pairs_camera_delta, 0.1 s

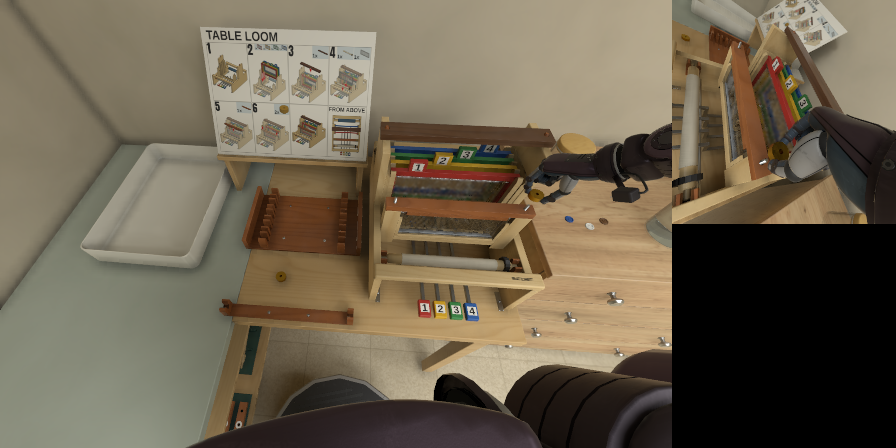R 414 -61 588, 0 56 83, -65 -63 42, 11, tips 13 23 104, 13 57 105, 5 37 53, -9 36 47, -18 35 43. Base. Head -10 56. Camera 1486, 0 -56 -83

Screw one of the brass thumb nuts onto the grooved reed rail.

position x=+2 y=+6 z=+8 rotation rx=+0.3 ry=+0.2 rz=-0.6 grip=-11 thumb thumb_x=+1 thumb_y=+13 thumb_z=-4 index index_x=+2 index_y=-12 index_z=-3 middle middle_x=+0 middle_y=+0 middle_z=+0 ring ring_x=+0 ring_y=+0 ring_z=+0 little little_x=+0 little_y=+0 little_z=+0 | base forward=+0 left=+0 turn_left=+0.0
